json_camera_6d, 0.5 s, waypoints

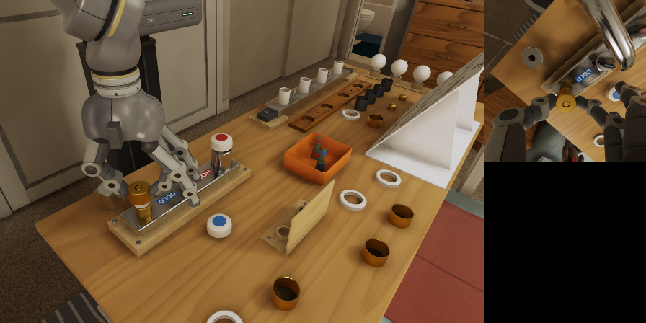R -176 42 543, -5 80 59, 99 -2 10, 29, tips 0 -26 175, 30 94 176, 0 26 177, -30 94 176. Base. Camera 468, 4 -80 -60
{"arm": {"position": [-0.176, 0.042, 0.543], "rotation": [-0.090, -0.596, 0.798, 0.995, -0.017, 0.099], "gripper": 0.029, "thumb": [0.000, -0.026, 0.175], "index": [0.030, 0.094, 0.176], "middle": [0.000, 0.026, 0.177], "ring": [-0.030, 0.094, 0.176]}, "base": [0.000, 0.000, 0.000]}

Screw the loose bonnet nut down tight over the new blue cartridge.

{"arm": {"position": [-0.177, 0.059, 0.556], "rotation": [-0.089, -0.595, 0.799, 0.995, -0.017, 0.098], "gripper": 0.014, "thumb": [0.000, 0.010, 0.156], "index": [0.030, 0.094, 0.177], "middle": [0.000, -0.030, 0.142], "ring": [-0.030, 0.094, 0.176]}, "base": [0.000, 0.000, 0.000]}
